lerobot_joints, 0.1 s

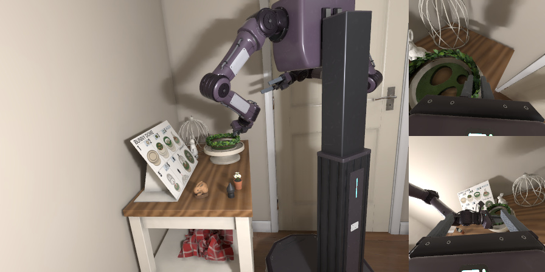R joints -17 22 -3 132 -70 -2 -128, 319 12 380, 17 96 -23, 88 -26 -40, 110. L joints -2 50 -65 112 39 -39 -139, 406 174 139, 76 -5 -65, -7 -100 0, 17. Torso joints 931. Base. Camera -665 811 448, 90 -37 -24, -40 -91 -12
{"right_j1.pos": -17.3, "right_j2.pos": 22.3, "right_j3.pos": -3.1, "right_j4.pos": 132.0, "right_j5.pos": -69.5, "right_j6.pos": -2.2, "right_j7.pos": -128.0, "right_grip.pos": 100, "left_j1.pos": -1.7, "left_j2.pos": 50.3, "left_j3.pos": -65.3, "left_j4.pos": 111.6, "left_j5.pos": 38.9, "left_j6.pos": -38.8, "left_j7.pos": -139.2, "left_grip.pos": 15, "t1.pos": 930.9, "forward.pos": 0.0, "left.pos": 0.0, "turn_left.pos": 0.0}

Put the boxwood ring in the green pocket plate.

{"right_j1.pos": -17.3, "right_j2.pos": 22.3, "right_j3.pos": -3.0, "right_j4.pos": 132.0, "right_j5.pos": -69.5, "right_j6.pos": -2.2, "right_j7.pos": -127.9, "right_grip.pos": 100, "left_j1.pos": -1.8, "left_j2.pos": 50.0, "left_j3.pos": -65.5, "left_j4.pos": 111.1, "left_j5.pos": 39.0, "left_j6.pos": -38.5, "left_j7.pos": -139.3, "left_grip.pos": 0, "t1.pos": 930.9, "forward.pos": 0.1, "left.pos": 0.0, "turn_left.pos": 0.0}
